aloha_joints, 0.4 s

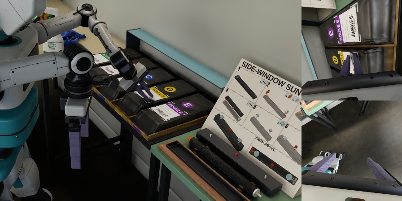R joints -11 123 30 108 -54 93 -149, 366 -352 1150, 0 0 -100, 0 -100 0, 128. L joints 104 48 -119 110 54 -75 16, 561 314 944, 51 33 -80, -65 -46 -61, 13. Torso joints 385. Base. Camera 509 -1173 1780, 4 87 -50, 100 0 7
[1.814, 0.836, -2.072, 1.913, 0.944, -1.311, 0.272, 0.10, -0.197, 2.153, 0.518, 1.889, -0.942, 1.626, -2.594, 1.00, 0.385, 0.000, 0.000, 0.000]

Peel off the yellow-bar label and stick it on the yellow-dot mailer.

[1.817, 0.842, -2.070, 1.913, 0.950, -1.308, 0.266, 0.10, -0.197, 2.154, 0.519, 1.888, -0.942, 1.626, -2.594, 1.00, 0.385, 0.000, 0.000, 0.000]
